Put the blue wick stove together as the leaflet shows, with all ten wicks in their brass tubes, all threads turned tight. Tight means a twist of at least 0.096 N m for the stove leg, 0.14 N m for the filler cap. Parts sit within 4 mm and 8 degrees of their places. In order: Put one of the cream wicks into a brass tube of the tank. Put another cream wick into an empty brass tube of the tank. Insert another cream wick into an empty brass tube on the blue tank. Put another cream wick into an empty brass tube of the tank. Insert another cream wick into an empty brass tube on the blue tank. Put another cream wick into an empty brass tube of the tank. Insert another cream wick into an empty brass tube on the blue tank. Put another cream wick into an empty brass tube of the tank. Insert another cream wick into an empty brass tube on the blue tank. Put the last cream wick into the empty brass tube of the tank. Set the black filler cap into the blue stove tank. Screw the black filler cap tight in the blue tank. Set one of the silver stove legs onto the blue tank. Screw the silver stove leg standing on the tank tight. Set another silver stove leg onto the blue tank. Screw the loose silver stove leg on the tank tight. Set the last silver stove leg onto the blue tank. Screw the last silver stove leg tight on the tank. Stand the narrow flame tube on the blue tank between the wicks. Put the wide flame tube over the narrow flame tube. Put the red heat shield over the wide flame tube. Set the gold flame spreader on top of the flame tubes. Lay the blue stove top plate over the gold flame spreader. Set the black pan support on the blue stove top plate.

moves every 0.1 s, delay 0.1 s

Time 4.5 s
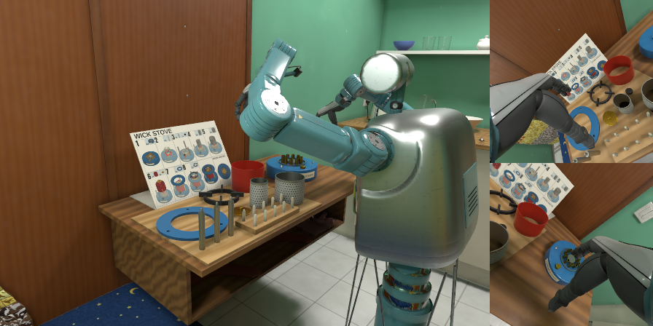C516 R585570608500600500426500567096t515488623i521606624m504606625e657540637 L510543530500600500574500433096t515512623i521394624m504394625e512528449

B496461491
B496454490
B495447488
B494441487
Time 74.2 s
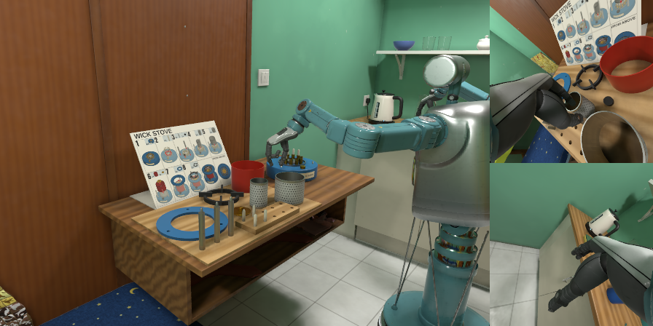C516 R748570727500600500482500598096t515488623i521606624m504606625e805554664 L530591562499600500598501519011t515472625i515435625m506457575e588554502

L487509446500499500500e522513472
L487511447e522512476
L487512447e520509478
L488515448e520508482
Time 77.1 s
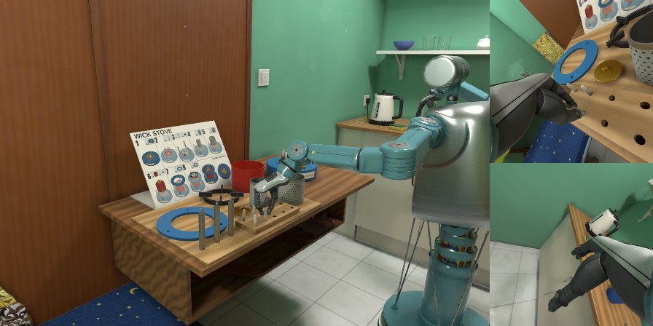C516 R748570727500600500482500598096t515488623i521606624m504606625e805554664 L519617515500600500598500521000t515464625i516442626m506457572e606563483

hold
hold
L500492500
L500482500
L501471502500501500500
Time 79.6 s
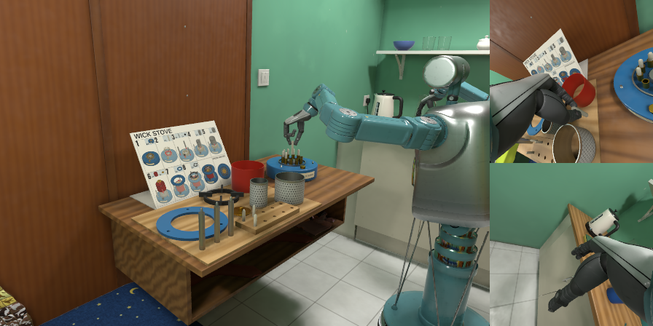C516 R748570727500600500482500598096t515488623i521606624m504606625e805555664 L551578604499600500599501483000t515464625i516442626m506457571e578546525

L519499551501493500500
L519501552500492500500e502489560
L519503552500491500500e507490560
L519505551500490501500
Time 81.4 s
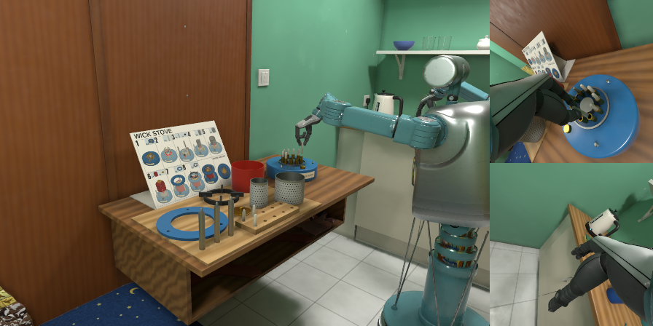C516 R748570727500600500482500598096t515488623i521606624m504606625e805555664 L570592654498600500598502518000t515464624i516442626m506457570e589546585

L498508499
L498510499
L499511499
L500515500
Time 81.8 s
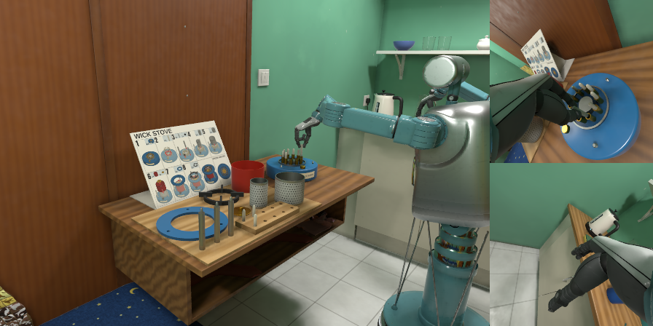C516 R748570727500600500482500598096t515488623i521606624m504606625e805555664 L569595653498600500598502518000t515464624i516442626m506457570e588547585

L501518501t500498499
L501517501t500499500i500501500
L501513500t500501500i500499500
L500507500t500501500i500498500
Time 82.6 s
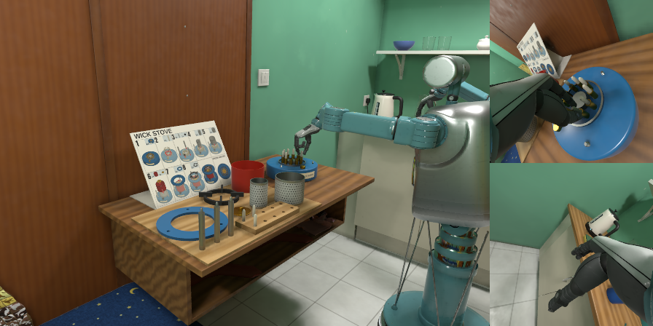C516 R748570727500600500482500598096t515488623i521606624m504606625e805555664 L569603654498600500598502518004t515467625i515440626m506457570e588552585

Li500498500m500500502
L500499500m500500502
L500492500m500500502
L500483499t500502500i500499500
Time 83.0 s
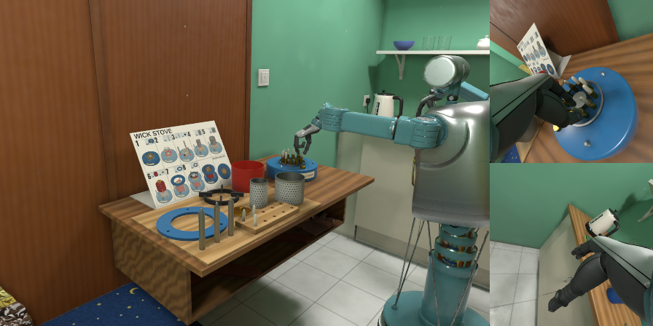C516 R748570727500600500482500598096t515488623i521606624m504606625e805555664 L569602654498600500598502518007t515468624i515437626m506456573e588552585

L498476497500501500500t500503500i500497500
L496474492500502500500t500503500
L491478479500502500500e489486479
L485485467500502499500e483489465
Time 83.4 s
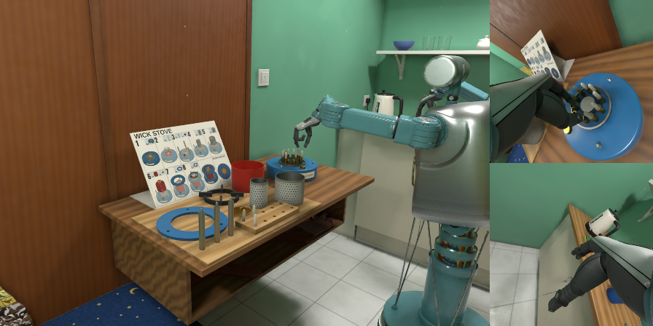C516 R748570727500600500482500598096t515488623i521606624m504606625e805555664 L568593651498600500599502516011t515471624i516435626m506456574e587548583

L480491457500503499500e480494454
L477494452
L477495450499502500500
L477497449499502500500
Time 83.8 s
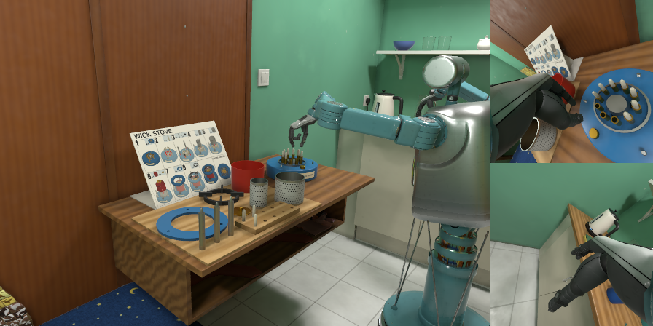C516 R748570727500600500482500598096t515488623i521606624m504606625e805555664 L560589632498600500599502513012t515472624i516435626m506456574e579545565

L477499449500502499500
L476499450500502499500
L476500450e501503449
L477501450499501500500e505502449
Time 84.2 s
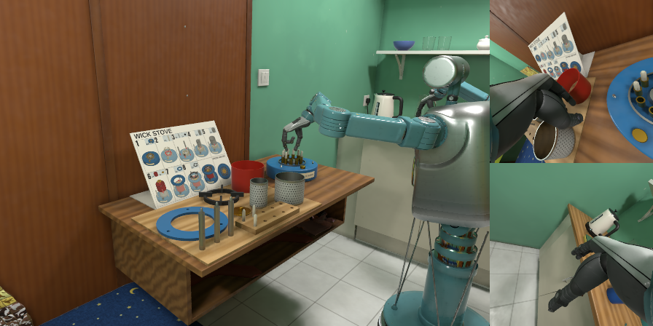C516 R748570727500600500482500598096t515488623i521606624m504606625e805555664 L550588611499600500600501509012t515472624i516435626m506456574e576547543

L477502449500502500500e508505450
L477503449e510510454
L477504450500501500500e513512456
L477503451500501500500
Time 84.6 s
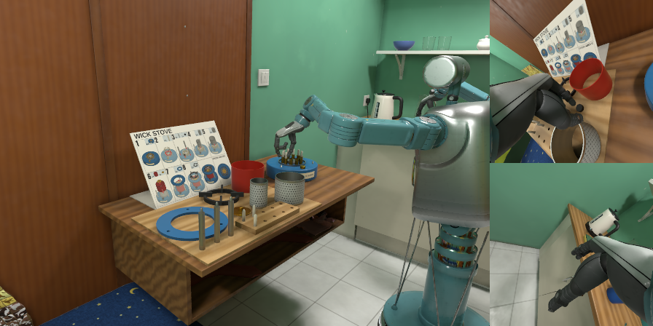C516 R748570727500600500482500598096t515488623i521606624m504606625e805555664 L540589589499600500600501507012t515472624i516435626m506456574e579550521

L477503449500502500500
L477505449
L477507450499501500500
L477507450499502500500
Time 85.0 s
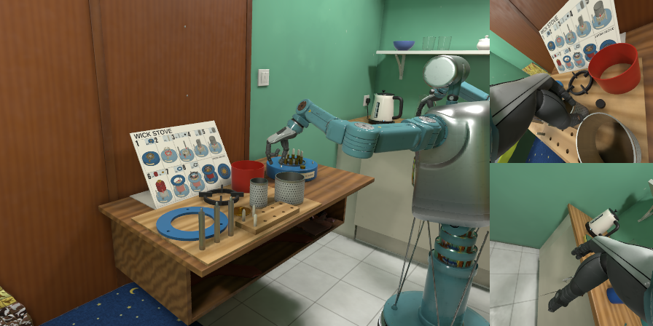C516 R748570727500600500482500598096t515488623i521606624m504606625e805555664 L530591568499600500600501505012t515472624i516435626m506456574e586554505

L477508450500502500500
L477510450
L477511451500502500500e515507482
L478513452e513507485
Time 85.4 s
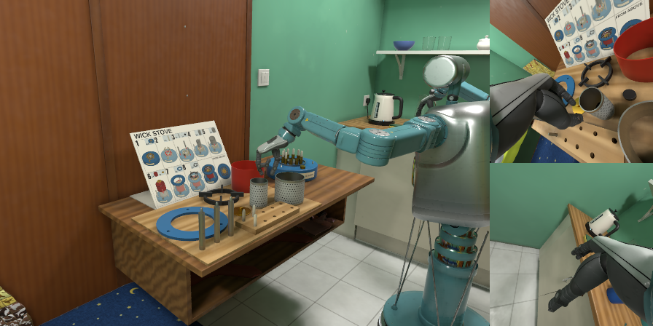C516 R748570727500600500482500598096t515488623i521606624m504606625e805555664 L520595546500600500600500503012t515472624i516435626m506456574e594556494

L479516454500502500500e510506488
L481518458500503500500e508504491
L485521468e504503495
L490523478500502501500e503503497
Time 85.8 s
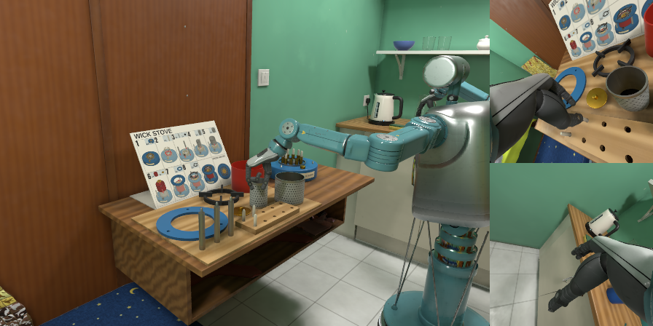C516 R748570727500600500482500598096t515488623i521606624m504606625e805555664 L512602527500600500600500498012t515472624i516435626m506456574e598559489

L495519489
L498513496500501500500
L500507500
hold
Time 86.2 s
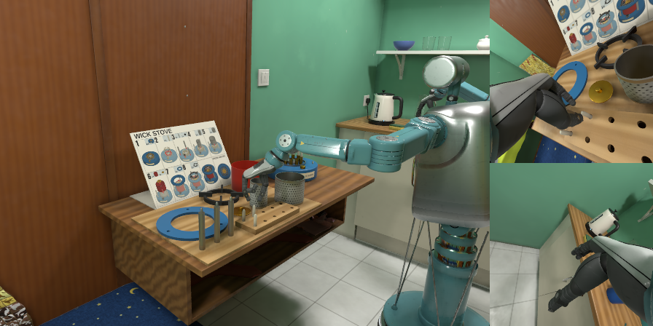C516 R748570727500600500482500598096t515488623i521606624m504606625e805555665 L510609523500600501600500497012t515472624i516435626m506456574e599560489

hold
hold
hold
L500505500
L499510500499500500500
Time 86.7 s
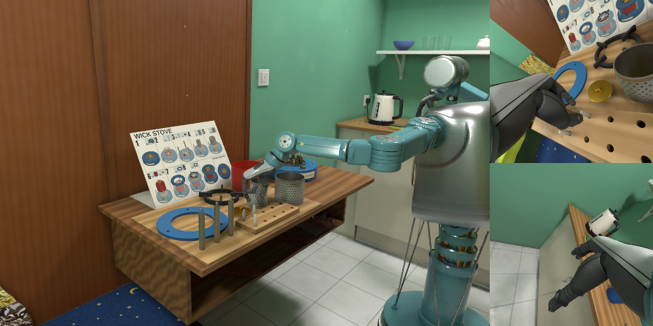C516 R748570727500600500482500598096t515488623i521606624m504606625e805555665 L510609523500600500600500497012t515472624i516435626m506456574e599560489

L499514500
L500515500t500496500i500504500
L500513500t500494500i500506500
L500509500i500507500
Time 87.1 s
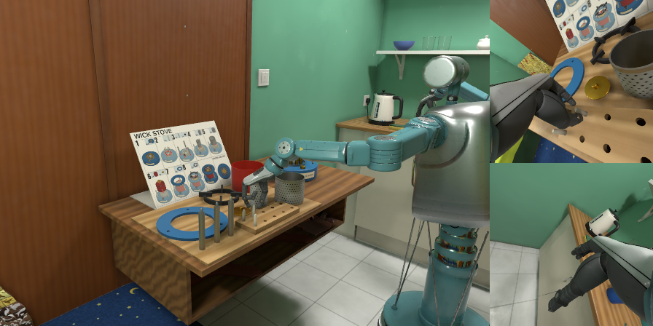C516 R748570727500600500482500598096t515488623i521606624m504606625e805555665 L510615523500600499600500496009t515470625i516436626m506456574e598560489

Lt500495500i500507500
Lt500495500i501507500
L500500500t500495500i501507499
Lt501497499i501505498
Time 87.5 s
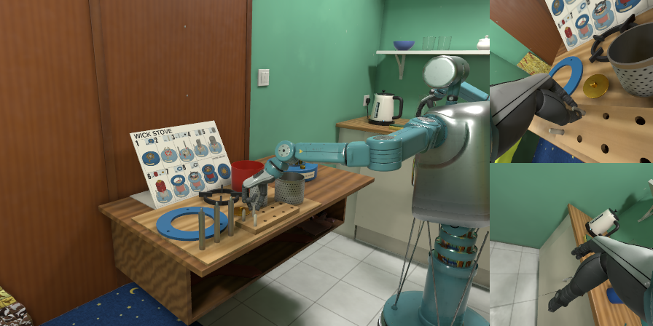C516 R748570727500600500482500598096t515488623i521606624m504606625e805555665 L509617523500600500600500497000t515465625i516443627m506456574e598560489

Lm500500498
hold
Lt500497499i500503499m500500497
hold
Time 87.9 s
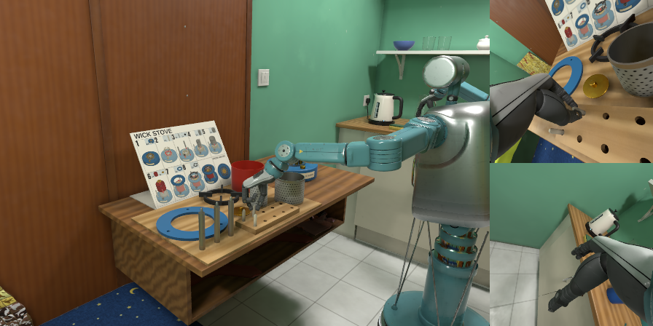C516 R748570727500600500482500598096t515488623i521606624m504606625e805555665 L509617523500600500600500497000t515466625i516444626m506456572e598560489

hold
L500492500
L500482500
L501472502500503500500
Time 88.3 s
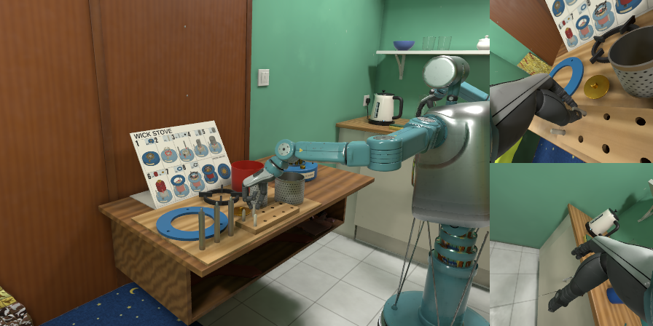C516 R748570727500600500482500598096t515488623i521606624m504606625e805555665 L509615523500600500600500496000t515466625i516444626m506456571e598559489

L502465505500508500500
L506463514500513500500
L510464525500516500500
L514468536500517500500
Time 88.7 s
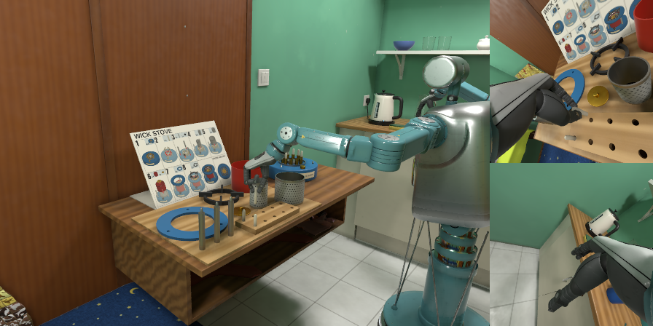C516 R748570727500600500482500598096t515488623i521606624m504606625e805555665 L511600528500600500599500483000t515466625i516444626m506456571e599559489

L516472543500517500500
L517477546500515500500
L518480547500514500500
L519483548501513500500
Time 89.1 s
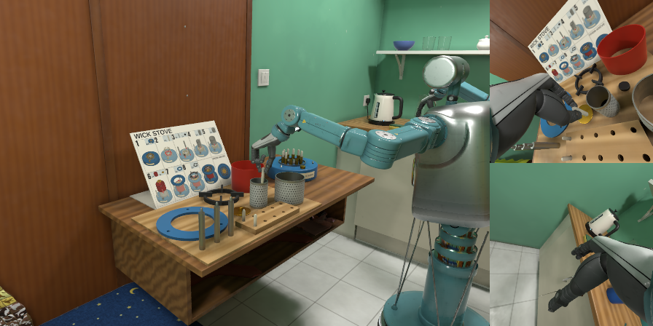C516 R748570727500600500482500598096t515488623i521606624m504606625e805555665 L518589546499600499592501460000t515466625i516444626m506456571e596557491

L520486549501512500500
L519488549500511500500
L519489550500511499500
L519490550501511500500
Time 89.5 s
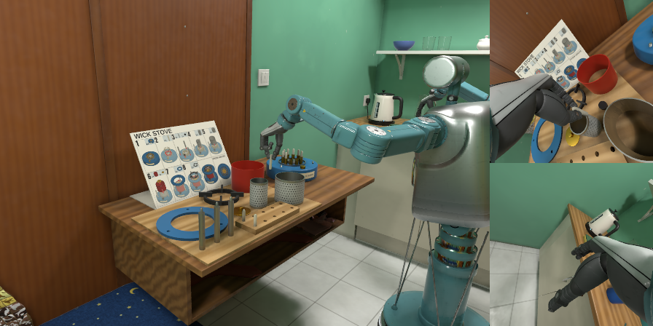C516 R748570727500600500482500598096t515488623i521606624m504606625e805555665 L526583567499600500583501445000t515466625i516444626m506456571e591555497

L520492550500512500500
Re499500500 L520493550500512500500e486490525
L519494551501511500500e485489527
L519495550501511500500e486489528
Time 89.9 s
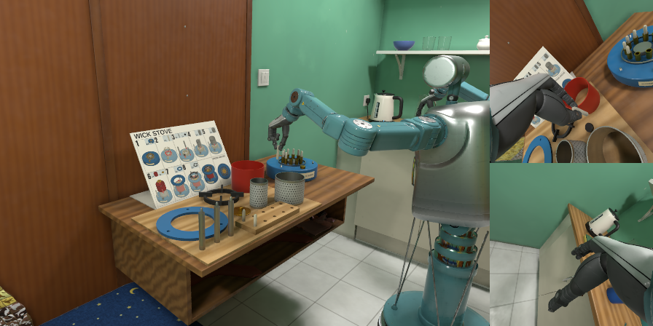C516 R748570727500600500482500598096t515488623i521606624m504606625e805555665 L535579588499600500573501431000t515466625i516444626m506456571e585552507

L520498550500511500500
L520498551501512500500
L520499551501512500500
L520502551500513500500
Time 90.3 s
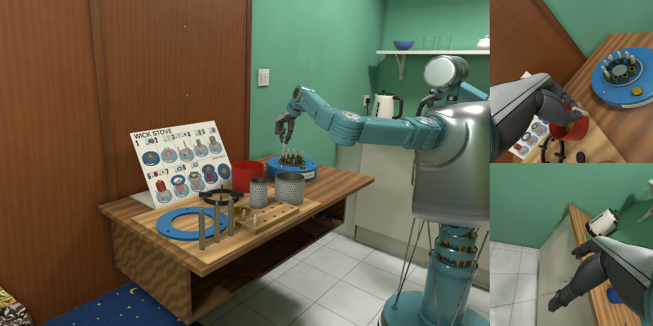C516 R748570727500600500482500598096t515488623i521606624m504606625e805555665 L543578610499600501560501420000t515466625i516444626m506456571e579548521

L519504550500514500500
L519507549501516500500e495496538
L518510547501517500500e497498537
Re501496499 L515514539501517500500e498502531
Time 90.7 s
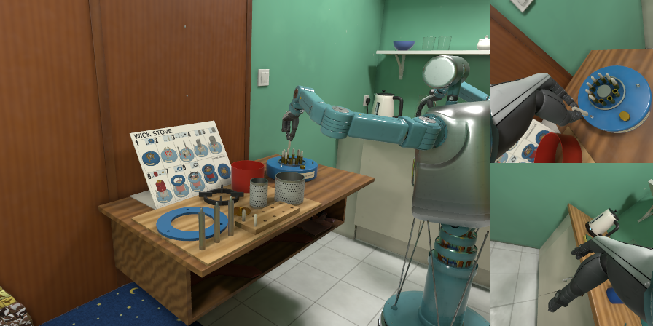C516 R748570727500600500482500598096t515488623i521606624m504606625e805555665 L552580631499600501541501409000t515466625i516444626m506456571e576546537

L512518529501516500500
L507518517501513500500
L503518508501510500500
L500515502
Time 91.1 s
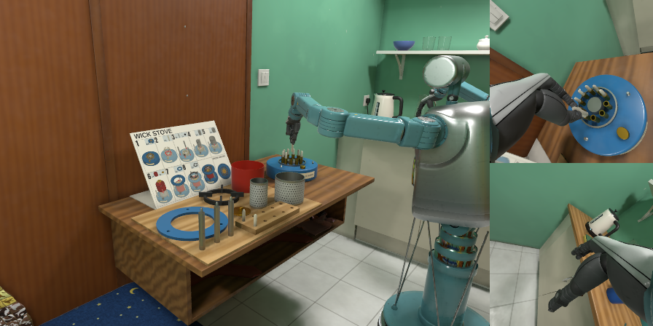C516 R748570727500600500482500598096t515488623i521606624m504606625e805555664 L556588642500600502521502402000t515466625i516444626m506456571e576548548

L500512500500502500500
hold
L500502500
hold
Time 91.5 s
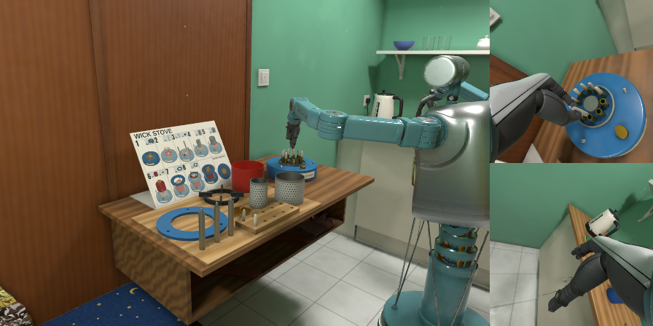C516 R748570727500600500482500598096t515488623i521606624m504606625e805555664 L556592642500600502517502402000t515466625i516444626m506456571e576551548

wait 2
L499504499
L498508498
L498510498
L499511500
L500515501
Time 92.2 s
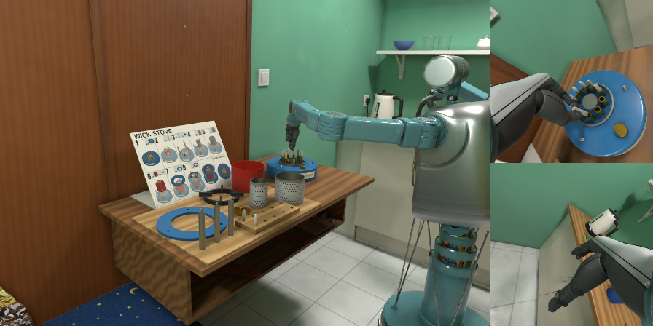C516 R748570727500600500482500598096t515488623i521606624m504606625e805555664 L555594642500600502517502402000t515466625i516444626m506456571e575552547

L500518501i500502499
L500516501t500499500i500501500
L500512501t500501500i500499500
L500507501t500502500i500499500
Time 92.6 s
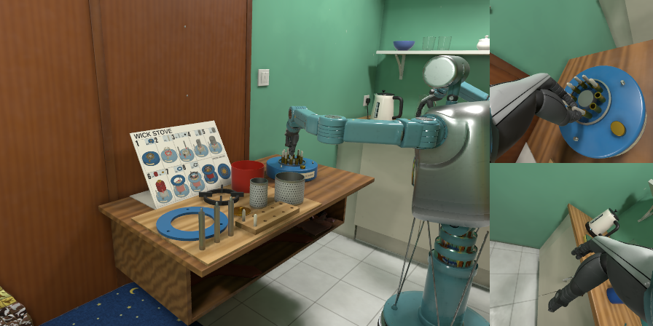C516 R748570727500600500482500598096t515488623i521606624m504606625e805555664 L555601642500600502517502402001t515466625i516443626m506456571e575555548

Lt500502500i500498500
Lt500503500i499497500
Lt500503500i499495500m500500501
Lt500501500m500500502
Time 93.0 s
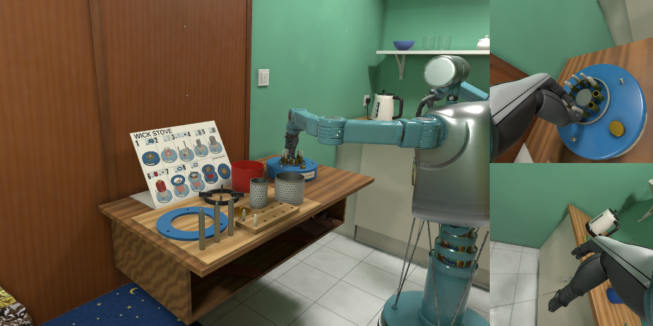C516 R748570727500600500482500598096t515488623i521606624m504606625e805555664 L555603642500600502517502402004t515468625i516441626m506456571e575556548

hold
Lm500500502
hold
L500498500
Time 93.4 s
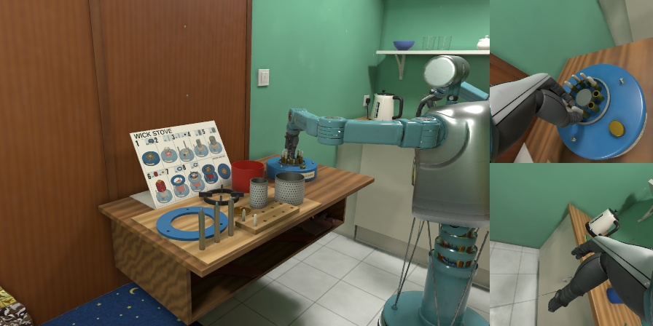C516 R748570727500600500482500598096t515488623i521606624m504606625e805555664 L555603642500600502517502402007t515469625i515438626m507456573e575556548

L500491500m500500501
L500483499500499500500t500501500i500499500
L500477497500496500500t500503500i500497500e500488497
L498475492500492500500e500487493
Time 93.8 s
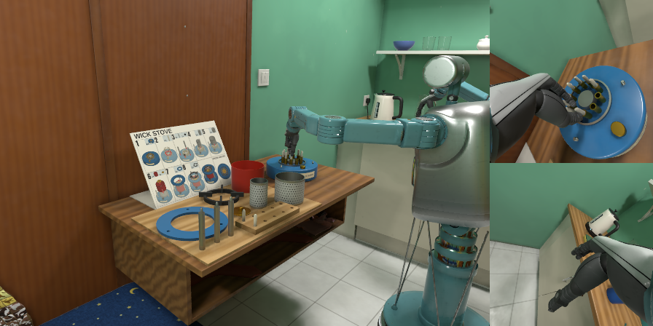C516 R748570727500600500482500598096t515488623i521606624m504606625e805555664 L555599642500600502518502402008t515469625i515437626m507456574e575554548

L493479478500488500500e500490480
L487484463500485500500e501493468
L484490452500485500500e503498459
L483493448500486500500e506499456
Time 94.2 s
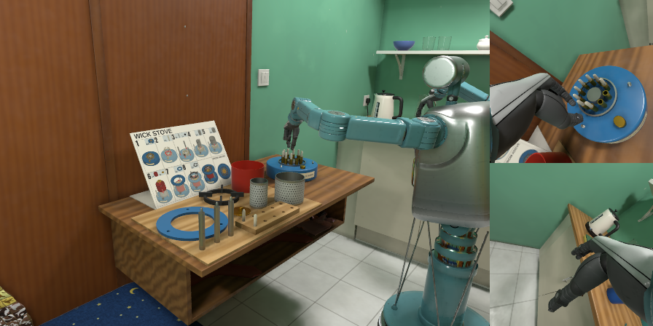C516 R748570727500600500482500598096t515488623i521606624m504606625e805555665 L552590633499600502534502406012t515472625i515435626m507456574e576550539

L483496447499488500500
L482497447499490499500
L482499447500490499500
L482500446500491500500
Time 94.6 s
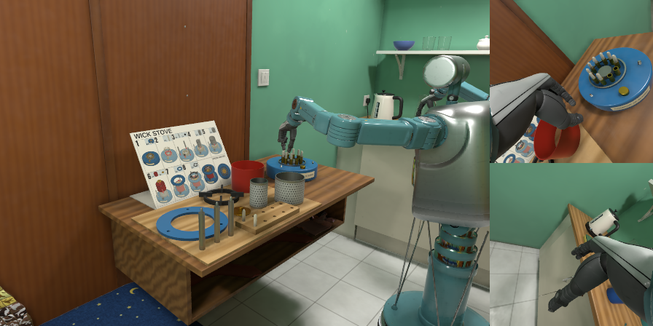C516 R748570727500600500482500598096t515488623i521606624m504606625e805555664 L545588611499600501550502414012t515472625i515435626m507456574e579551521

L482500446499491500500
L482501447499491500500
L483502447499491500500
L483502447500492500500
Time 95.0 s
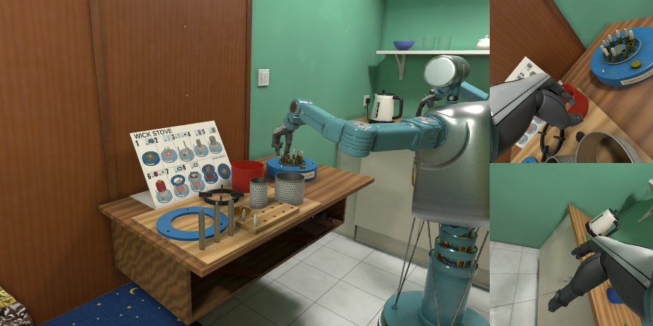C516 R748570727500600500482500598096t515488623i521606624m504606625e805555664 L537588588499600501562502421012t515472625i515435626m507456574e586554505

L482503447500492500500
L482504447499491500500
L482505447499491499500e516507481
L482505447500491500500e514508483
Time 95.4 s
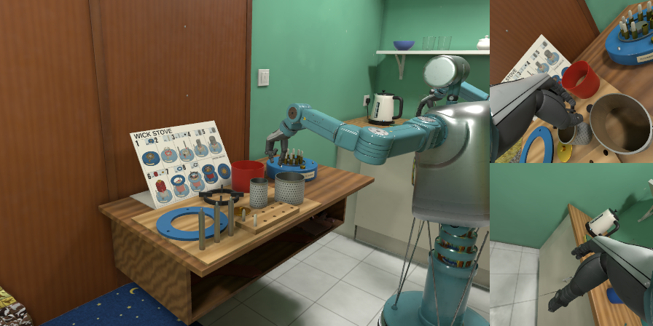C516 R748570727500600500482500598096t515488623i521606624m504606625e805555664 L530589565499600501571501430012t515472625i515435626m507456574e594556494

L482507447500491500500e514507486
L482507447499491500500
L483509447499491500500
L482510448500490500500
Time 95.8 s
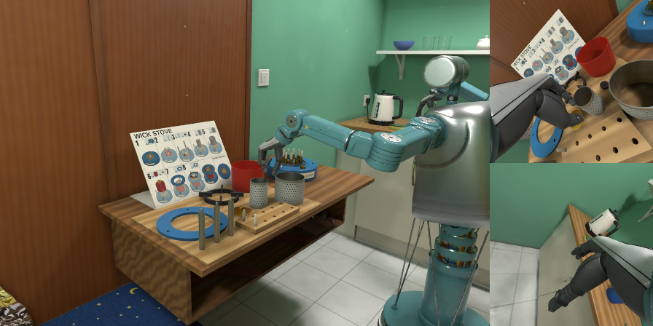C516 R748570727500600500482500598096t515488623i521606624m504606625e805555664 L522592542500600501580501440012t515472625i515435626m507456574e600559488

L482512448500489500500
L483514448499488500500
L484517452499486500500e503504497
L486520457499485500500e501505499
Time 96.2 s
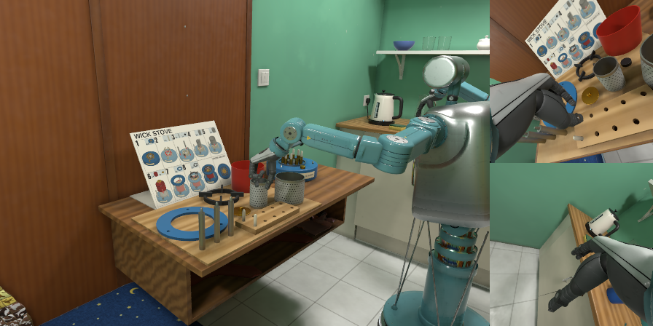C516 R748570727500600500482500598096t515488623i521606624m504606625e805555664 L515597520500600501588501453012t515472625i515435626m507456574e603559485

L490521469500486500500
L494520482500489500500
L497516492499493500500
L499512498
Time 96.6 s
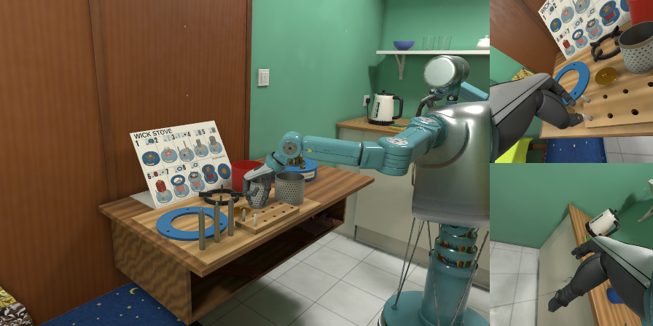C516 R748570727500600500482500598096t515488623i521606624m504606625e805555664 L510606506500600501596500471012t515472625i515435626m507456574e603560485

L500507501500499501500
hold
L501500500500500500500
hold
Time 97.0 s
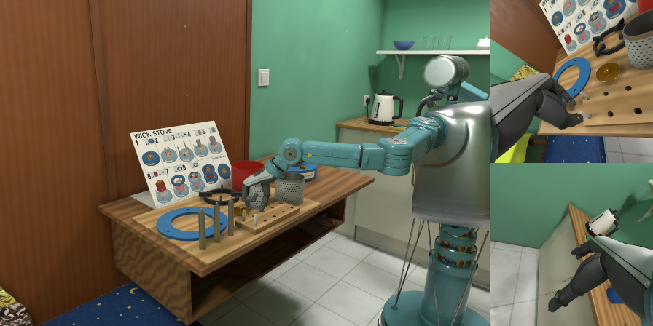C516 R748570727500600500482500598096t515488623i521606624m504606625e805555664 L510609506499600500597501474012t515472625i515435626m507456574e604561485

L500500500
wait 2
L499505500
L499511500
L499515500
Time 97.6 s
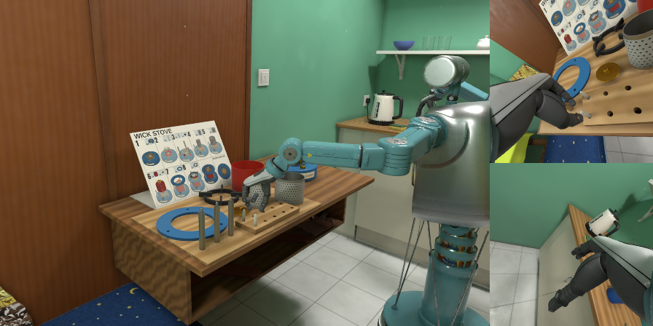C516 R748570727500600500482500598096t515488623i521606624m504606625e805555664 L510610506500600500597500474012t515472625i515435626m507456574e604561485

L500515500t500495500i500505500
L500512500t500493500i500507500
L500509500t501493500i501507500
L500505500t500494500i501507500
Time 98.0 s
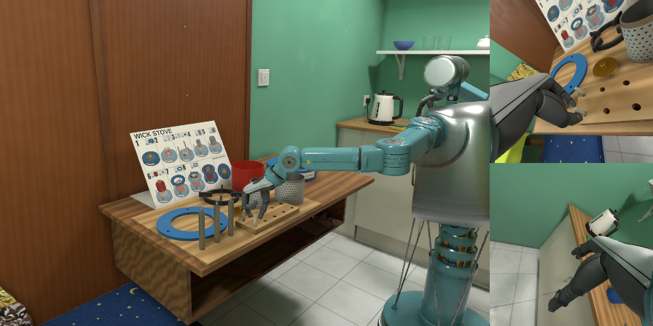C516 R748570727500600500482500598096t515488623i521606624m504606625e805555664 L510616506500600500597500474006t515468625i515439626m507456574e603561485

Lt500494500i501507500
Lt500498499i500504499
Lt501497498i501504498m500500498
Lm500500497
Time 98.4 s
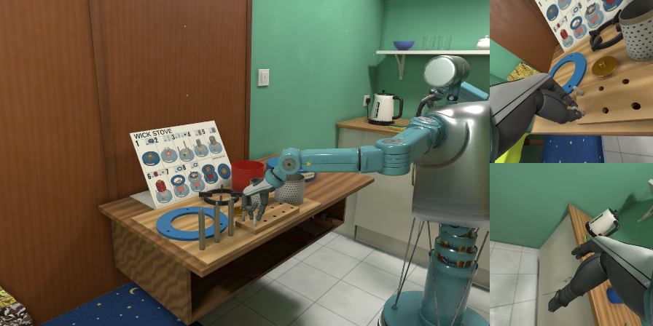C516 R748570727500600500482500598096t515488623i521606624m504606625e805555664 L510617506500600500597500474000t515465625i516443627m507456574e603561485

hold
Li500503499m500500498
hold
hold
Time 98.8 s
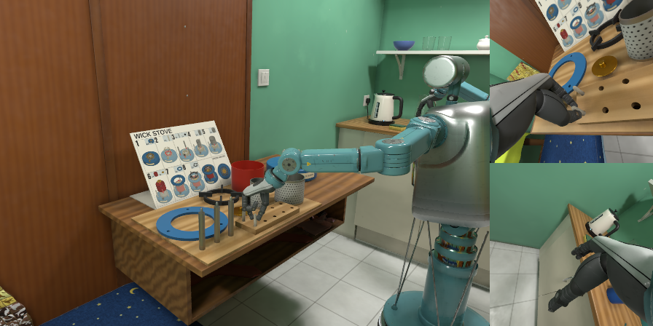C516 R748570727500600500482500598096t515488623i521606624m504606625e805555664 L510617506500600500597500474000t515465624i516443626m507456571e603561485

L500491500
L500482500
L502473503
L504467509
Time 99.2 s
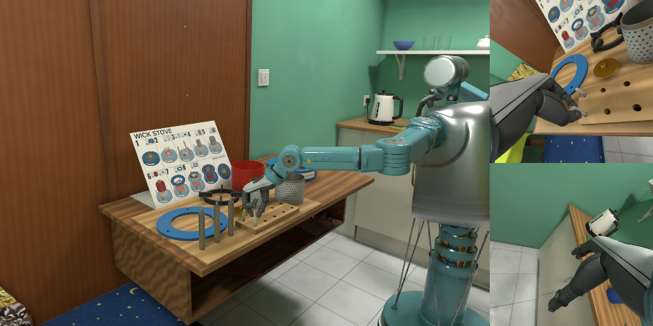C516 R748570727500600500482500598096t515488623i521606624m504606625e805555664 L510613506500600500597500474000t515465624i516443626m507456571e603561485

L508467521500501500500
L513471533e503500498
L517475542500501500500e502501499
L519479547e497499502
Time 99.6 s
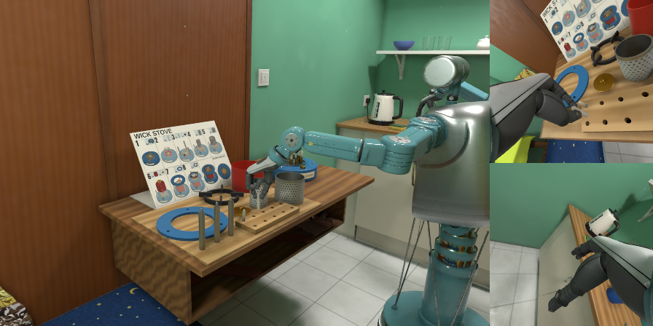C516 R748570727500600500482500598096t515488623i521606624m504606625e805555664 L513600514499600500596501473000t515465624i516443626m507456571e604559484

L520482549500501499500
L520484549
L521487550500501500500
L521488550
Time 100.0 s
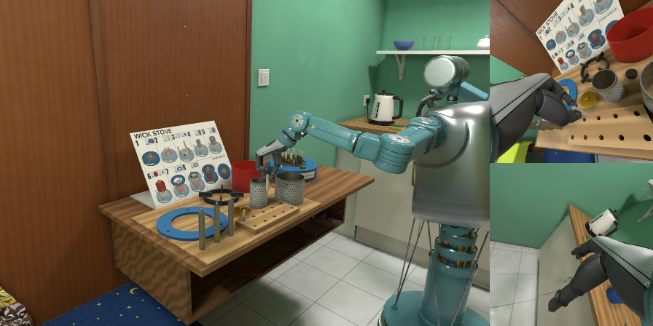C516 R748570727500600500482500598096t515488623i521606624m504606625e805555664 L522592534500600500596500472000t515465624i516443626m507456571e603558485

L521488550501501500500
L520489551
L520490551
L521491551500501499500
